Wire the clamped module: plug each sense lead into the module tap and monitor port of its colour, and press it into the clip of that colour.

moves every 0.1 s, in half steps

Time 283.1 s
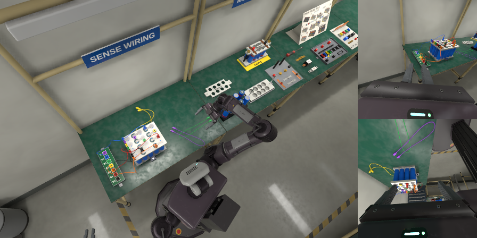C565 R555823400443574464554500416110e618735351 L407819240487534593599500514021e496792169

hold
L502498501499500502500
hold
B500499498
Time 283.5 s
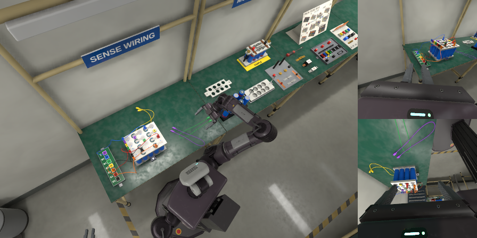C565 R555823400443574464554500416110e618735351 L407819240487534593599501514021e496792169

L502500501 B502493491
L502500501 B504485479
B506475467
B507467455
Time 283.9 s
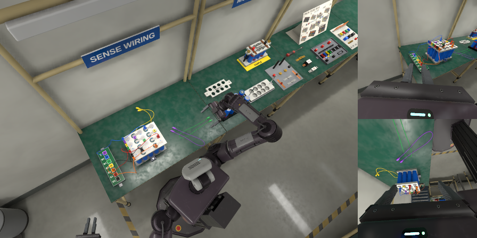C565 R567823406441574468547500412110e624735353 L407819257494534594600500506021e492792177

B508460446
B509454438
B509449431
B510446426
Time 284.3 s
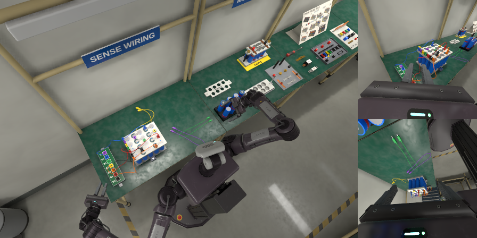C565 R602823418436574480529500404110e646735355 L416819304513534593599500486021e484792207

B510445425
B510445425
B509446426
B509449430
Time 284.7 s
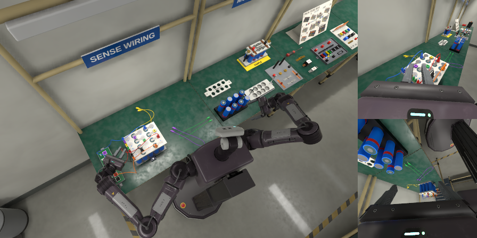C565 R640823424433574494509500400110e673734351 L435819349531534589594500467021e482792244

B509453436
B508459443
B507466452
B506474464
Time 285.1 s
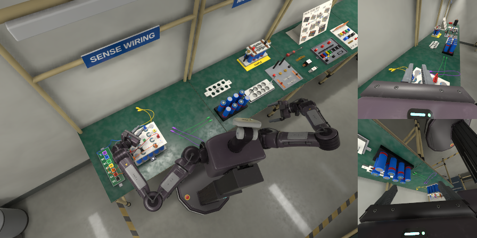C565 R676823421433574506490500400110e693735344 L461819387547534581586501449021e486792272

B504482476
B502491488
hold
hold
